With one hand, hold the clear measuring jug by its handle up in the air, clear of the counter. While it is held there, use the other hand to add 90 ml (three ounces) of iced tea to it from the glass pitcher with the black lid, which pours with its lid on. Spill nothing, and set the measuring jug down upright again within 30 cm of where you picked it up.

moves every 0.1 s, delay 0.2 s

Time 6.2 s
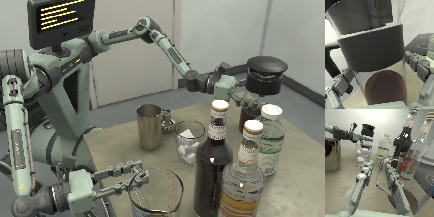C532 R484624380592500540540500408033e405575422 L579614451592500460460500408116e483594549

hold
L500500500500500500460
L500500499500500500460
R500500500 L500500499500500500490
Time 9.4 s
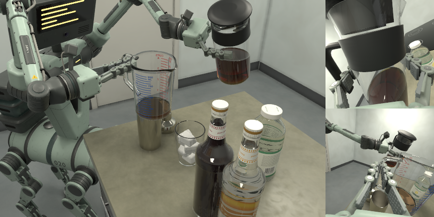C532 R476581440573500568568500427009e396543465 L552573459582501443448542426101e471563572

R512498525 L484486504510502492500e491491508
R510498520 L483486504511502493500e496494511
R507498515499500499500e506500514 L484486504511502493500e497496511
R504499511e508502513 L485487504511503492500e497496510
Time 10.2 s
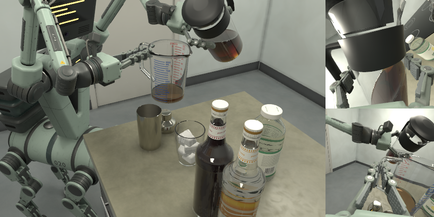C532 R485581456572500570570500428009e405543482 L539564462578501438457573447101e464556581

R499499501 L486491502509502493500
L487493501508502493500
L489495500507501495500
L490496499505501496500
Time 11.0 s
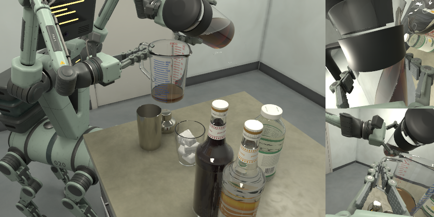C532 R485581456572500570570500428009e405543482 L528560462576502435467587464101e458551584

hold
hold
hold
R498498501 L498497501
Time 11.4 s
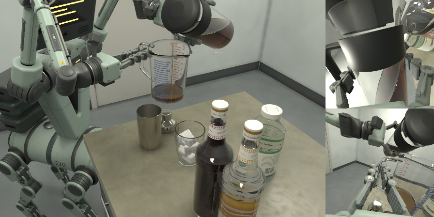C532 R485581456572500570570500428009e405543482 L528560462576502435468588465101e457551583

L498496502
R498498501
L498497501502500498500
hold
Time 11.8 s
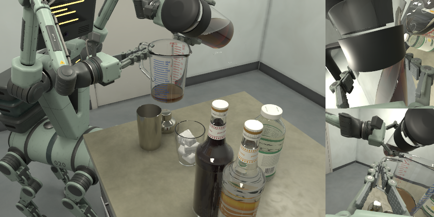C532 R484580456572500570570500428009e405543482 L528560462576502435468588465101e457551583

hold
hold
L499497501502500499500e505503502
Le508504502
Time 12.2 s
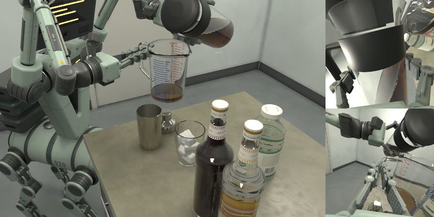C532 R484580456572500570570500428009e405543482 L528560462576501435468588465101e457551583

L499496501503500498500
L498496500503500497500
L498495501503500497500
L499495501504500497500
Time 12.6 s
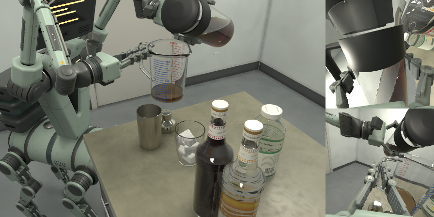C532 R484580456572500570570500428009e405543482 L528560462576502435470589467101e459552584

L499495501504500497500
L498495500504500497500
L498496500504500497500
L498495501505500497500
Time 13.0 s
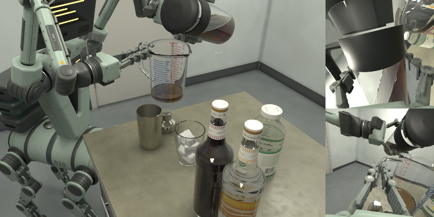C532 R484580456572500570570500428009e405543482 L528559462576502435472591470101e458551584

L498495501505500496500
L498495500504500496500
L498496500504500497500
L498496500504500498500
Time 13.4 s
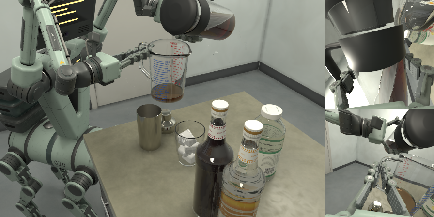C532 R484580456572500570570500428009e405543482 L528558462576502435476594474101e457550583

L498495500503500497500
L499495501503500497500
L499496501
L499496501502500499500
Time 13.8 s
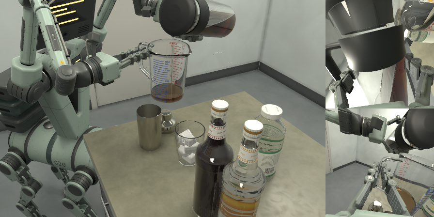C532 R484580456572500570570500428009e405543482 L527557461576502435479595478101e455550583

hold
L498497501
hold
hold
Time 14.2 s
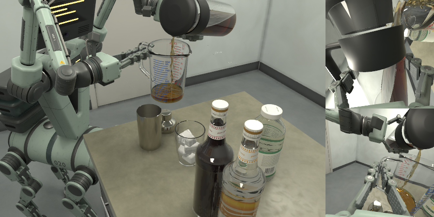C532 R484580456572500570570500428009e405543482 L527557461576502435479596479101e455549582

hold
hold
hold
hold
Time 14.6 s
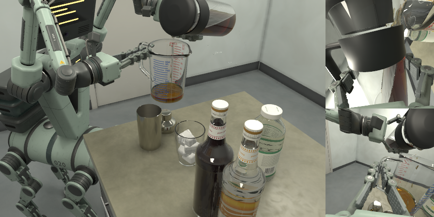C532 R484580456572500570570500428009e405543482 L527557461576502435479596479101e455549582

hold
hold
hold
hold
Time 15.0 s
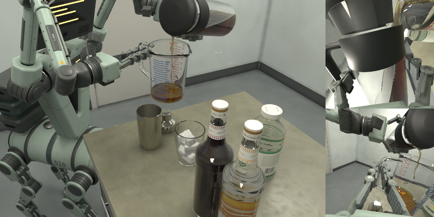C532 R484580456572500570570500428009e405543482 L527557461576502435480596479101e455549582

hold
hold
hold
hold
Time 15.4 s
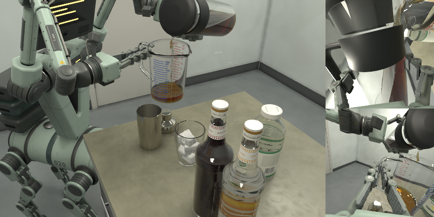C532 R484580456572500570570500428009e405543482 L527557461576502435479596479101e455549582

hold
hold
hold
hold
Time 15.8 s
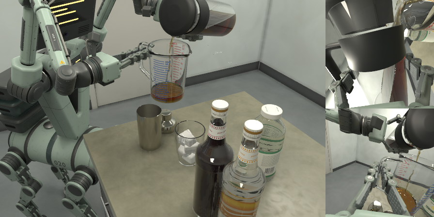C532 R484580456572500570570500428009e405543482 L527557461576502435480596479101e455549582

hold
hold
hold
hold
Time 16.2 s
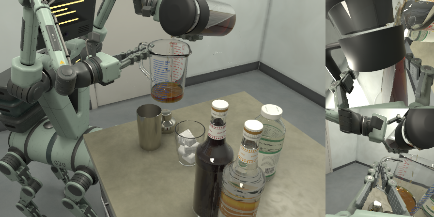C532 R484580456572500570570500428009e405543482 L527557461576502435480596479101e455549582

hold
hold
hold
hold
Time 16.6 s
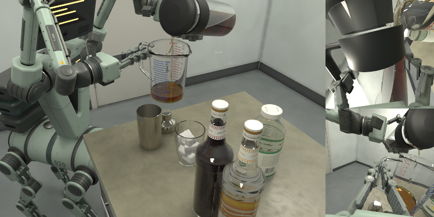C532 R484580456572500570570500428009e405543482 L527557461576502435480596479101e455549582

hold
L499497501502500498500
hold
hold
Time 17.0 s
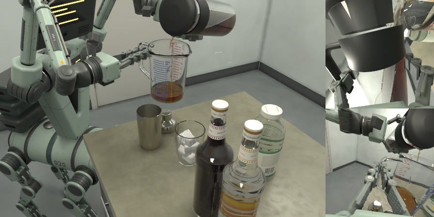C532 R484580456572500570570500428009e405543482 L527557461576502435480596479101e455549582

hold
hold
hold
hold
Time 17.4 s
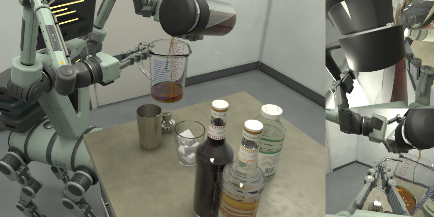C532 R484580456572500570570501428009e405543482 L527557461576502435481596480101e455549582

hold
hold
hold
hold
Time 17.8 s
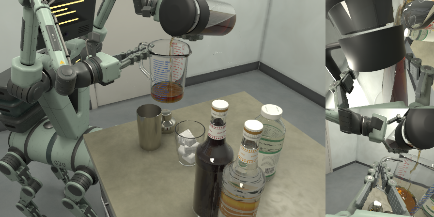C532 R484580456572500570570501428009e405543482 L527557461576502435481596480101e455549582

hold
hold
hold
hold
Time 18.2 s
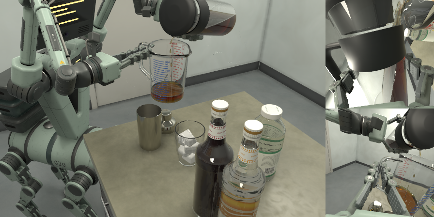C532 R484580456572500570570501428009e405543482 L527557461576502435481596480101e455549582

hold
hold
hold
hold
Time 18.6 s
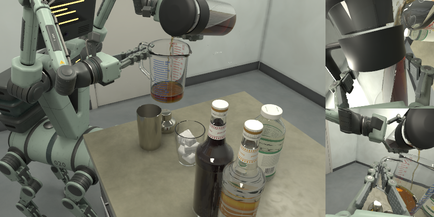C532 R484580456572500570570501428009e405543482 L527557461576502435481596480101e455549582

hold
hold
hold
hold
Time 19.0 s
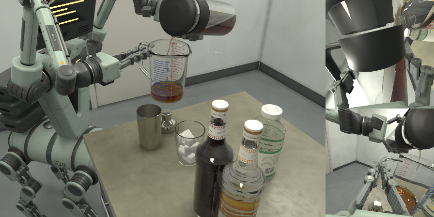C532 R484580456572500570570501428009e405543482 L527557461576502435481596480101e455549582

hold
hold
hold
hold
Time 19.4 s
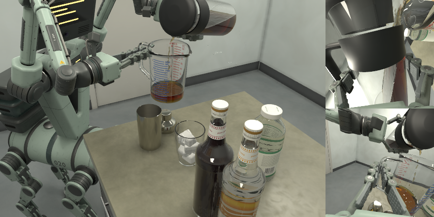C532 R484580456572500570570501428009e405543482 L527557461576502435481596480101e455549582

hold
hold
hold
hold
